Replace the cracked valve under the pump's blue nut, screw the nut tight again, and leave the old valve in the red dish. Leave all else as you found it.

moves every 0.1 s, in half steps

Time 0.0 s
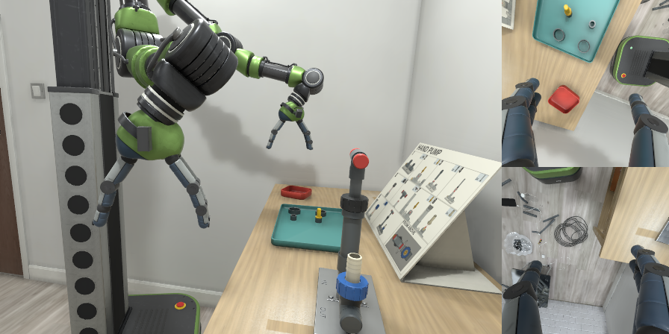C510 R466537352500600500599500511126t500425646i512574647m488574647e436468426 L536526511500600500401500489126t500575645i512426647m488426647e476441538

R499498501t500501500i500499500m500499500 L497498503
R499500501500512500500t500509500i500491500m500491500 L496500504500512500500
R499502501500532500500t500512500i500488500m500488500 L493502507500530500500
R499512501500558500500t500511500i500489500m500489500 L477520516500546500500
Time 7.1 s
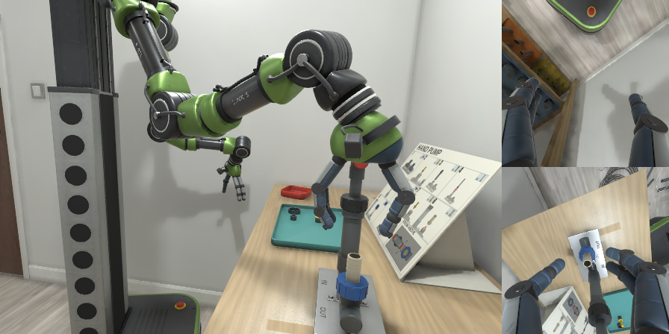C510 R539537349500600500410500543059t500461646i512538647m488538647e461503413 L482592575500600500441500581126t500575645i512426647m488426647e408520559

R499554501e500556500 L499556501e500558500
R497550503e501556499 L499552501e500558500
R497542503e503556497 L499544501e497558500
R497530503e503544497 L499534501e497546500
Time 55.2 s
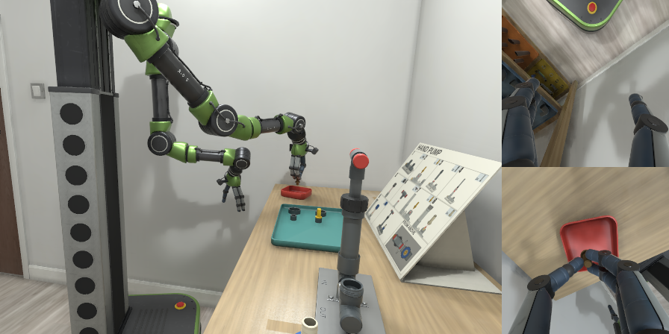C510 R553563555500600500440500420002t500489645i512509647m488509647e474505489 L482603575500600500441500581126t500575645i512426647m488426647e407532559

R499498496
hold
Rt500503499i500498499m500498499
Rt500504499i500497499m500497499
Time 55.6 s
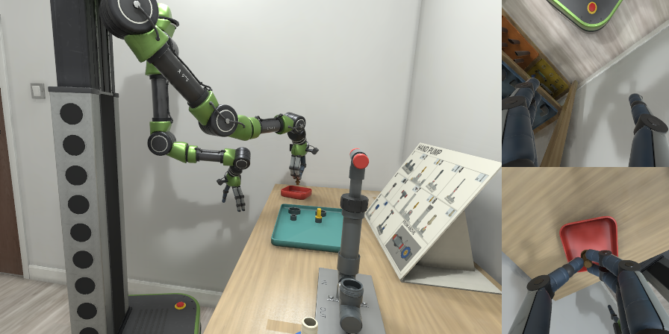C510 R553563555500600500440500420002t500490645i512509646m488509646e474505489 L482603575500600500441500581126t500575645i512426647m488426647e407532559

hold
R496506493
R491520484
R488532478500498500500
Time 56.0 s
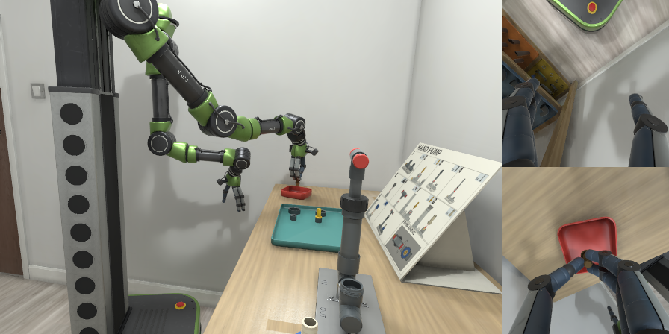C510 R553565554500600500440500420001t500490645i512509646m488509646e473506488 L482603575500600500441500581126t500575645i512426647m488426647e407532559

R489542483t500502499m500498499
R493542490i500498500
R497538494
R500528497
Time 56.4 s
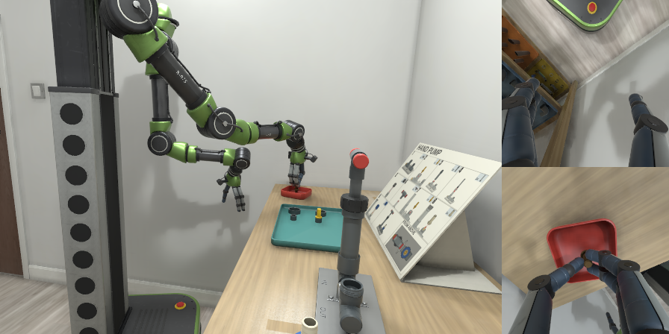C510 R552572552500600500441499419001t500490645i512509647m488509646e472508487 L482603575500600500441500581126t500575645i512426647m488426647e407532559

R499516499
Rt500501500i500499500m500499500
Rt500501500i500500499m500500501
Rt500498500i500502500m500502500
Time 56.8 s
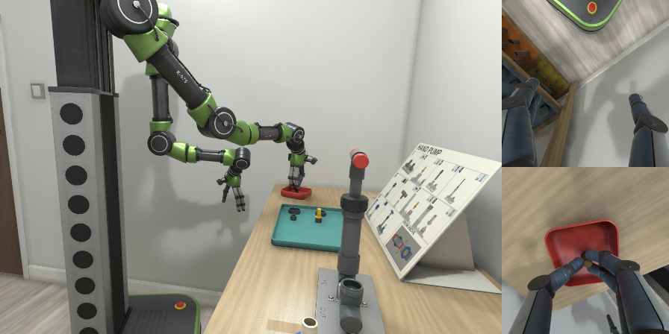C510 R552573552500600500441500419002t500490645i512509646m488509647e472507487 L482603575500600500441500581126t500575645i512426647m488426647e407532559

Rt500497500i500503500m500503500
Rt500496500i500504500m500504499
Rt500492500i500510500m500509500
Rt500491500i500510500m500510500
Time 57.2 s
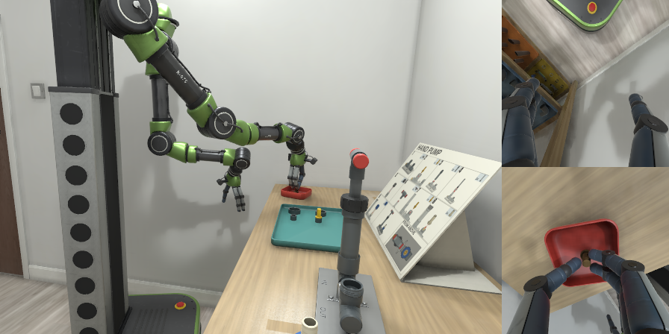C510 R552573552500600500441500419014t500484645i512515646m488515646e472507487 L482603575500600500441500581126t500575645i512426647m488426647e407532559

hold
Rm500504500
hold
Rt500499501
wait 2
R499474499
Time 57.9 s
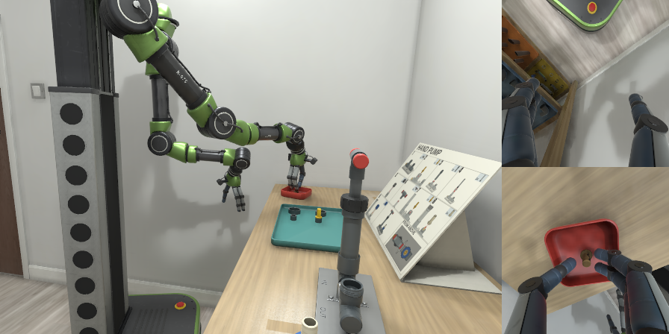C510 R552573552500600500441500419026t500478646i512521647m488521646e472507487 L482603575500600500441500581126t500575645i512426647m488426647e407532559

R499450496t500501500i500499500
R499430484500504500500t500505498i500497499m500497499
R500426465500508500500t500501500i500499500m500500501
R502436431500514500500i500499500m500499500
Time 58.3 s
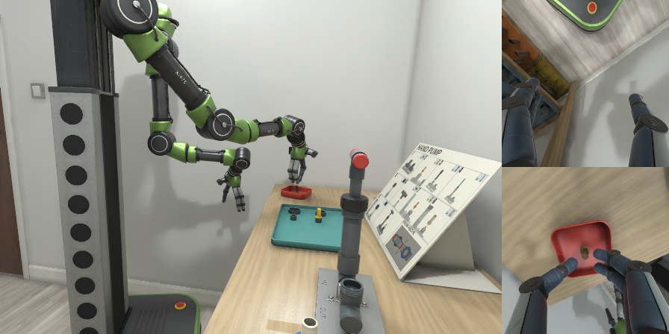C510 R552565551500600500440500420022t500480645i512520646m488519646e471509486 L482603575500600500441500581126t500575645i512426647m488426647e407532559

R503448397500520500500
R506466373500524500500
R505480360500528500500
R504490356500528500500
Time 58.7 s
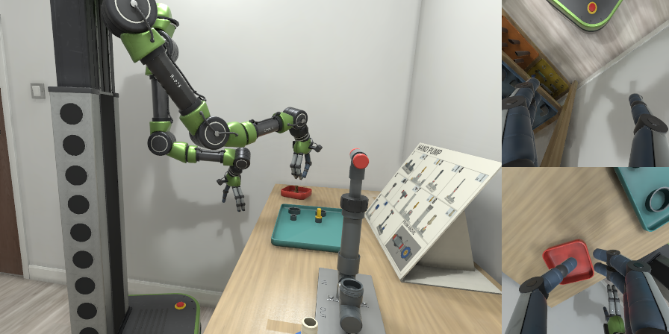C510 R553558533501600500431501428023t500479646i512520646m488520646e467516477 L482603575500600500441500581126t500575645i512426647m488426647e407532559

R505496354499528501500
R505498354499528501500
R505498354499530501500
R505500354499530501500
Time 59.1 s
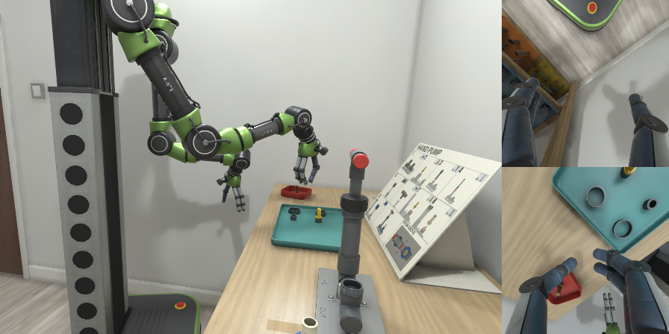C510 R554558510500600500420500440023t500479646i512520646m488519646e463521467 L482603575500600500441500581126t500575645i512426647m488426647e407532559

R505500354500530500500
R507504356500528500500
R505510360500528500500
R504516377499524501500
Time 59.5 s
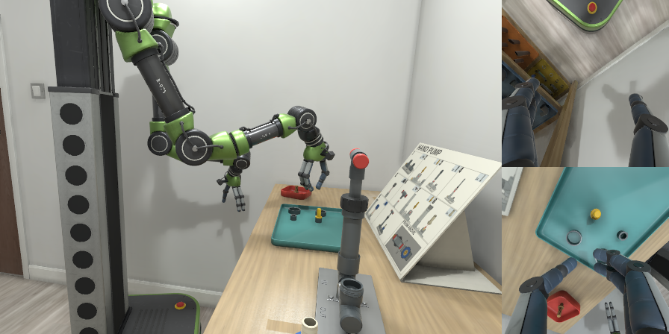C510 R556558488500600501412500453023t500479646i512520646m488519646e459524458 L482603575500600500441500581126t500575645i512426647m488426647e407532559

R502516398497520500500
R502512434
hold
R499502487500504500500
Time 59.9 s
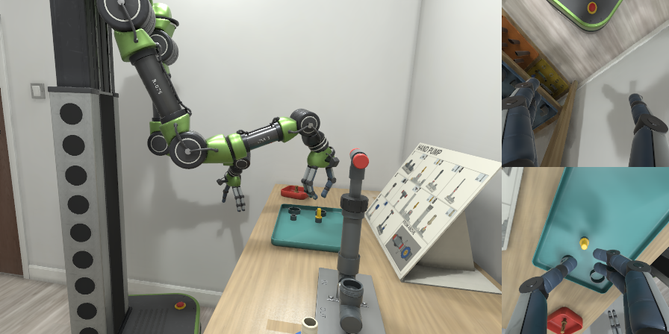C510 R556561475500600500408500461023t500479646i512520646m488519646e457525455 L482603575500600500441500581126t500575645i512426647m488426647e407532559

R499500496500502500500
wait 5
R499498501
hold
hold
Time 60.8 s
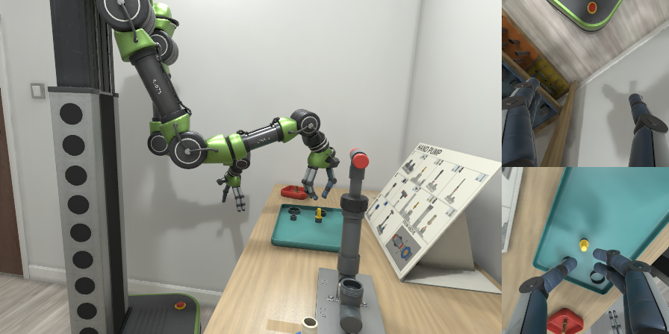C510 R556561474500600500408500462023t500479646i512520646m488519646e457525455 L482603575500600500441500581126t500575645i512426647m488426647e407532559

R503516500
R510532499
R511544498
R509546498
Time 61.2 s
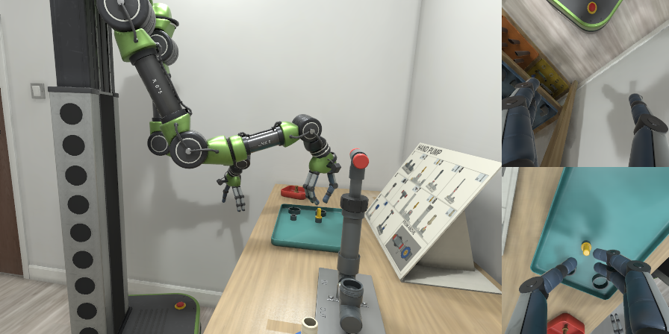C510 R558566474500600500408500462023t500479646i512520646m488519646e458525455 L482603575500600500441500581126t500575645i512426647m488426647e407532559

R503546497
R499544499
R497530500
R499516501
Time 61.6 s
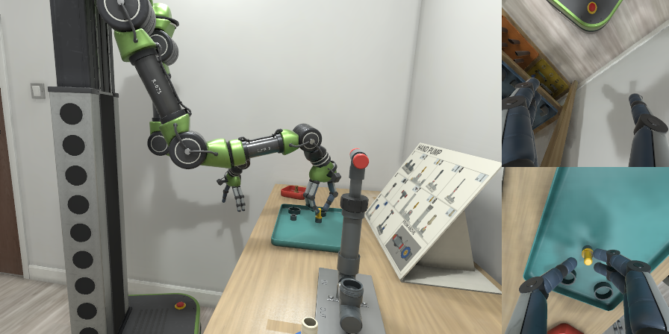C510 R558572474500600500408500462023t500479646i512520646m488519646e457525454 L482603575500600500441500581126t500575645i512426647m488426647e407532559

hold
Rt500505500i500496500m500496500
Rt500506500i500495500
Rt500506500m500495500
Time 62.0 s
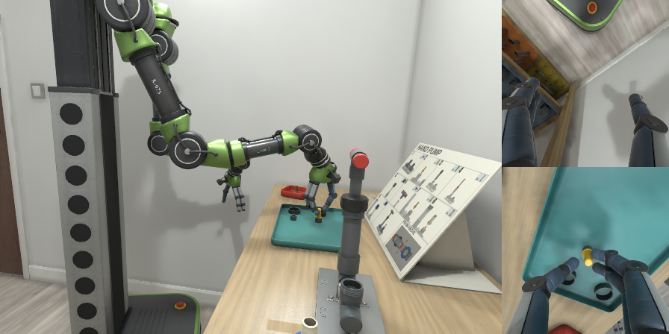C510 R558573474500600500408500462016t500483646i512516647m488517646e457525454 L482603575500600500441500581126t500575645i512426647m488426647e407532559

Rt500506500i500495500m500495500
Rt500505500i500495500m500495500
Ri500495500m500495500
Rt500503498i500498499m500498499
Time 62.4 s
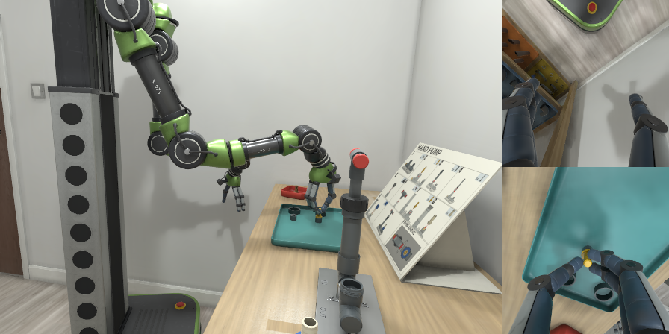C510 R558573474500600500408500462005t500489646i512511647m488511647e457525454 L482603575500600500441500581126t500575645i512426647m488426647e407532559

Rt500507497i500496498m500496498
Rm500496499
Rt500503500i500498500m500498500
R499496499t500502500i500497500m500498500
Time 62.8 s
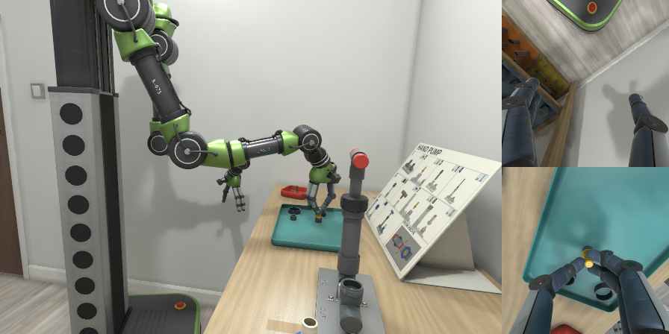C510 R558573474500600500408500462002t500491645i512511646m488510646e457525454 L482603575500600500441500581126t500575645i512426647m488426647e407532559

R499478499i500497499
R499458499t500503499i500496499
R497444500t500502499i500498499
R497442500
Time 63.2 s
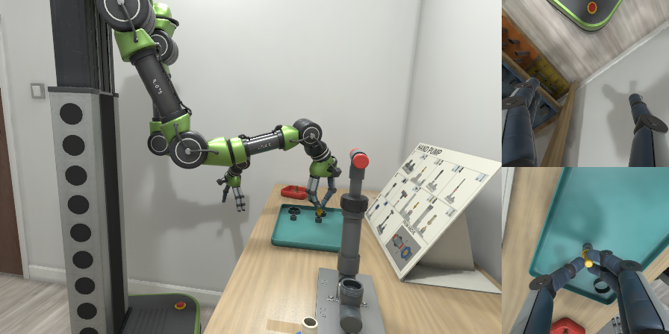C510 R558567474500600500408500462001t500491645i512510646m488510646e457525454 L482603575500600500441500581126t500575645i512426647m488426647e407532559

R497458500
hold
hold
hold
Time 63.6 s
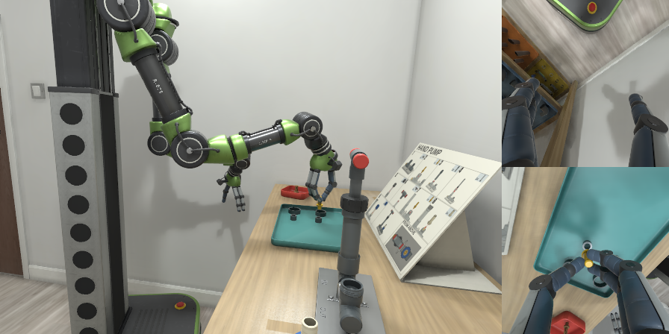C510 R558563474500600500408500462002t500491645i512511646m488510646e458525455 L482603575500600500441500581126t500575645i512426647m488426647e407532559

hold
R487486474
R476476447
R461468413500502500500
R453468392500504500500
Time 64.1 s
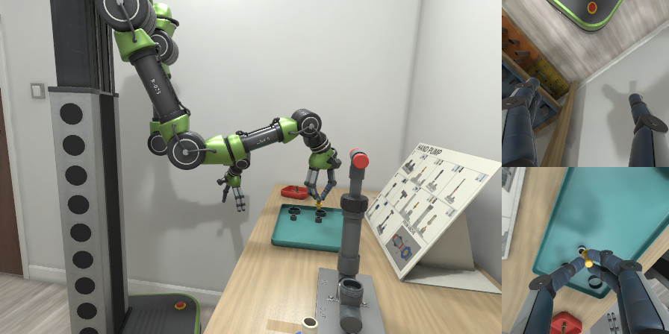C510 R556560468500600500408500462002t500491645i512511646m488510646e456526452 L482603575500600500441500581126t500575645i512426647m488426647e407532559

R446474376500508500500
R442480369500510500500i500497499
R441486367500512500500t500503499m500497499
R441488367499512501500
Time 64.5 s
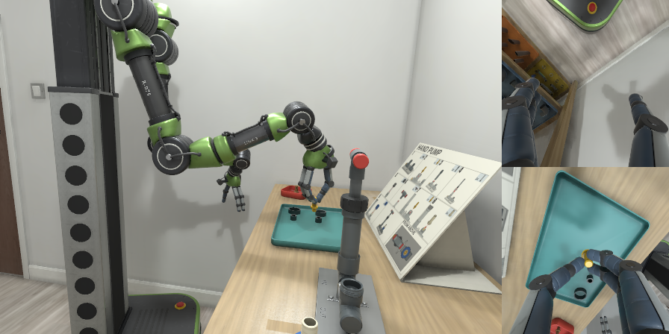C510 R547557447500600501406500466001t500491645i512510646m488510646e449528447 L482603575500600500441500581126t500575645i512426647m488426647e407532559

R441490367499512501500
R441490367499512501500m500498499
R441490367500512500500t500502499
R441490367499512501500
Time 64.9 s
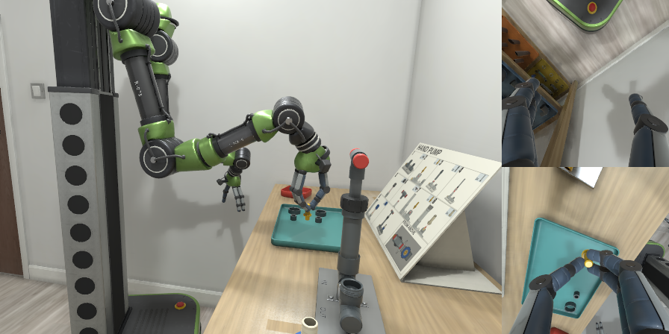C510 R538555426500600500404500473001t500491645i512510646m488509646e443530443 L482603575500600500441500581126t500575645i512426647m488426647e408532559

R442490369499512501500
R445490366499512501500
R450490365500514500500
R458490362499516499500t500503499
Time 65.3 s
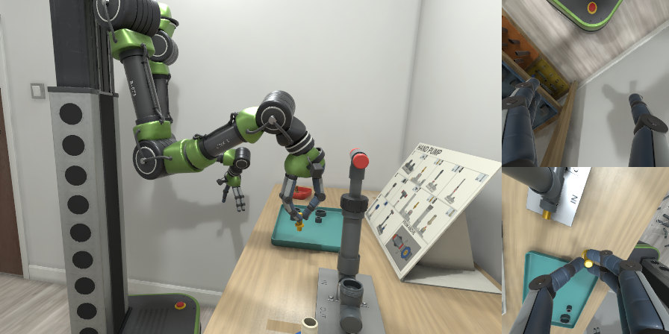C510 R530554405500600501402500479001t500491645i512510646m488509646e441530438 L482603575500600500441500581126t500575645i512426647m488426647e408532559

R470494360497526500500
R481496358499534501500
R492496355499542501500
R504496359499544501500i500497499
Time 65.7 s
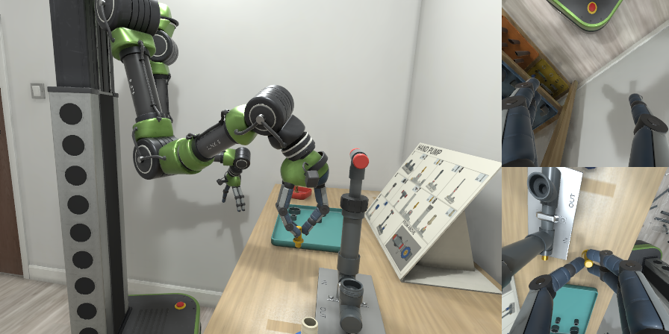C510 R526553382500600501400500495001t500491645i512510646m488509646e445528431 L482603575500600500441500581126t500575645i512426647m488426647e408532559

R521498372499546499500t500504499i500496499m500497499
R539500389499548499500
R562502419499550499500
R576502447497548500500t500502499i500498499m500498499
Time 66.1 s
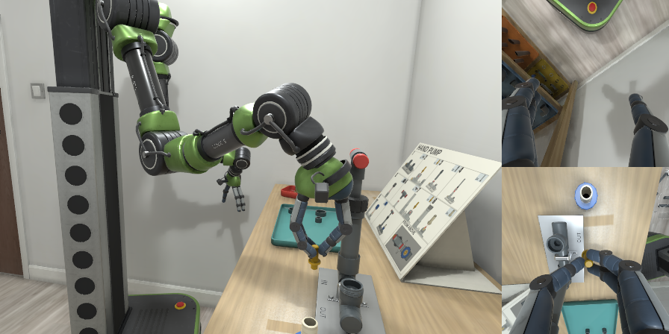C510 R532554363500600501402500521001t500491645i512510646m488509646e452523421 L482603575500600500441500581126t500575645i512426647m488426647e408532559

R578504470497542500500
R569502483497536500500t500501500i500499500m500499500
R547500492t500501500
R526498498
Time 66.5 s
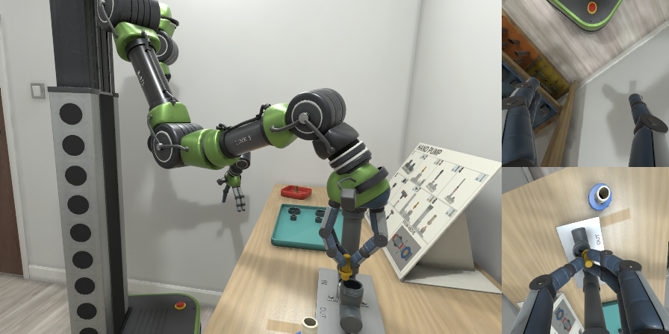C510 R543555359499600501409499541002t500491645i512511647m488510646e460518418 L482603575500600500441500581126t500575645i512426647m488426647e408532559

Rt500501500m500499500
R501498501499502499500m500500499
Ri500499500
Rm500501500
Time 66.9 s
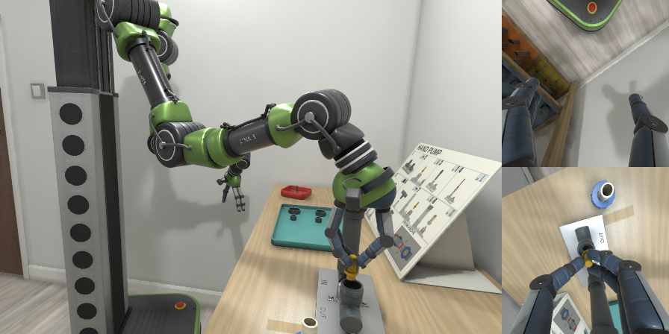C510 R544555359500600500410500543002t500491646i512511647m488510646e461517418 L482603575500600500441500581126t500575645i512426647m488426647e407532559

R499500501t500500499i500499499
R500508503i500499499
R500516503i500500499
R500520503t500501500m500499500
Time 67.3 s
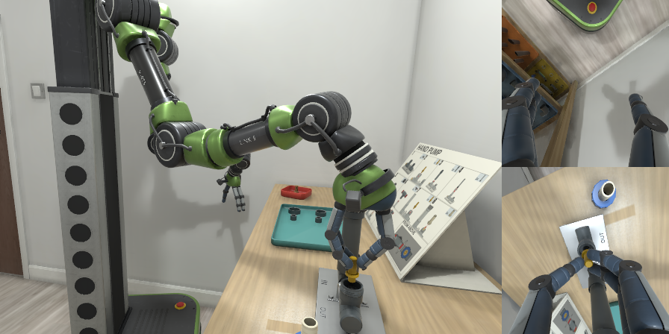C510 R544556359500600500410500543003t500490645i512511647m488511646e461518418 L482603575500600500441500581126t500575645i512426647m488426647e407532559

R500522503t500504499i500498499m500497499
R500520503t500505499i500496499
R499522501m500497499
R499520501t500502499i500497499
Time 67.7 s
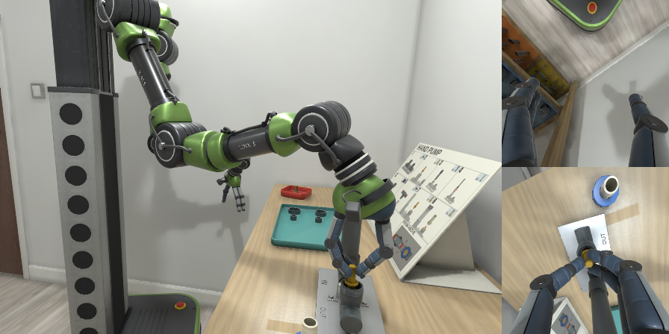C510 R545560359500600500410500543001t500492645i512511646m488510646e461518418 L482603575500600500441500581126t500575645i512426647m488426647e408532559

R499518501i500498499m500498499
R499512501
Rt500501500i500499500m500499500
R499502501
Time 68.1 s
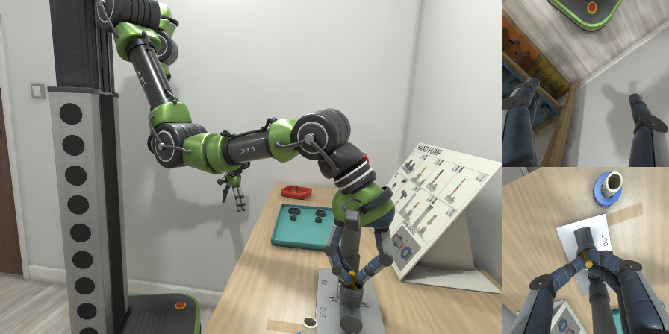C510 R545562359500600500410500543002t500491645i512511646m488510646e461518419 L482603575500600500441500581126t500575645i512426647m488426647e408532559

Rt500499500i500501500m500501500
Rt500498500i500502500m500502500
Rt500497500i500504500m500504500
Rt500496500i500505500m500505500
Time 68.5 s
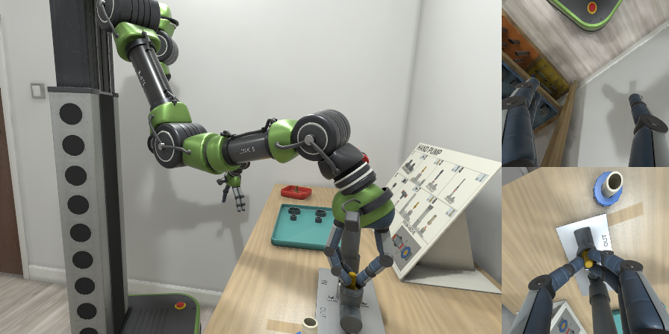C510 R545563359500600500410500543005t500489645i512512647m488512646e461518419 L482603575500600500441500581126t500575645i512426647m488426647e408532559

Rt500489500i500510500m500510500
Ri500507500m500507500
hold
Rm500502500
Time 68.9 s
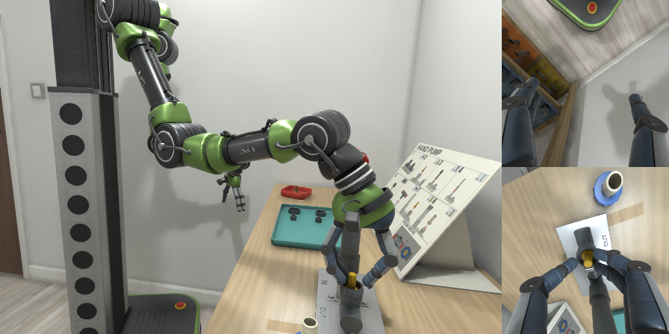C510 R545563359500600500410500543023t500479645i512520647m488520646e461518419 L482603575500600500441500581126t500575645i512426647m488426647e408532559

hold
Rt500499500
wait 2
R497472500
R498450491t500497500i500503500m500503500
R500442462
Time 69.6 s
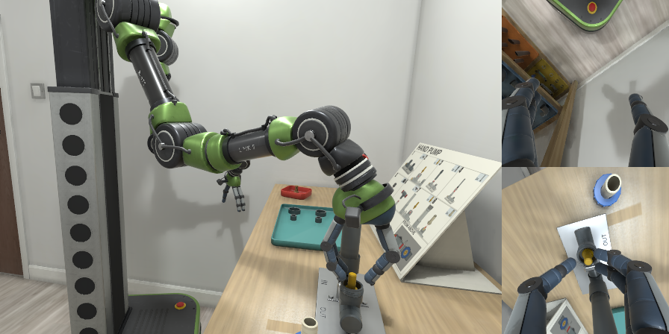C510 R545560358500600500410500543026t500477645i512521647m488521646e461518418 L482603575500600500441500581126t500575645i512426647m488426647e408532559

R496452430i500503500
R479468406
R455482400
R420498427
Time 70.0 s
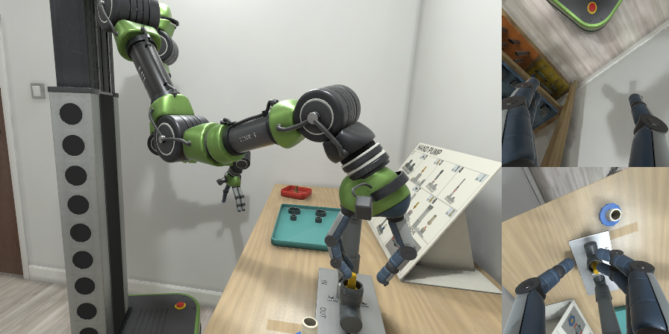C510 R543554346500600500410500543031t500475646i512524647m488523646e463513411 L482603575500600500441500581126t500575645i512426647m488426647e407532559

R394512461
R393530489
R411542503
R445536505
